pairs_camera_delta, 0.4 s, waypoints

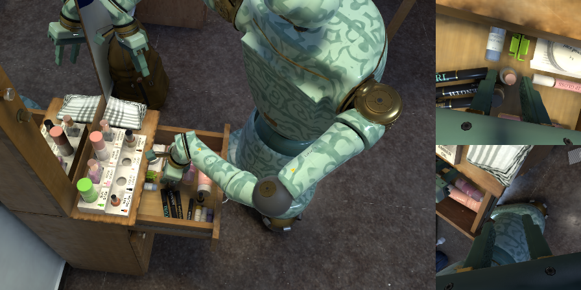R -233 -232 1145, 19 75 64, -57 -44 69, 36. L -169 96 1187, -42 44 80, 10 -85 52, 31. Base. Camera 1133, 8 -51 -85

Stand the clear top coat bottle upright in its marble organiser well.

R: position x=+0 y=+0 z=+0 | L: position x=-3 y=+4 z=+7 rotation rx=-0.1 ry=-0.2 rz=+0.0 | base forward=+0 left=+0 turn_left=+0.0
